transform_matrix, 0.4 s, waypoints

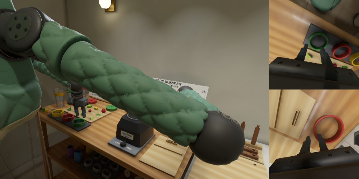R 530 -710 65, 0 0 -100, 90 43 0, 26. L 461 -100 79, 10 -2 -99, 11 99 0, 43. Base. Camera -314 -654 524, 93 25 -28, 27 -96 3
right matrix: -0.428 0.904 0.001 0.530 0.904 0.428 0.002 -0.710 0.001 0.002 -1.000 0.065; gripper: 0.026
left matrix: -0.989 0.108 0.104 0.461 0.107 0.994 -0.016 -0.100 -0.105 -0.004 -0.994 0.079; gripper: 0.043
base: 0.000 0.000 0.000

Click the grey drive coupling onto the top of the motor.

right matrix: -0.428 0.904 0.001 0.530 0.904 0.428 0.001 -0.710 0.001 0.001 -1.000 0.065
left matrix: -0.998 0.020 0.056 0.517 0.020 1.000 -0.006 0.045 -0.056 -0.005 -0.998 0.079
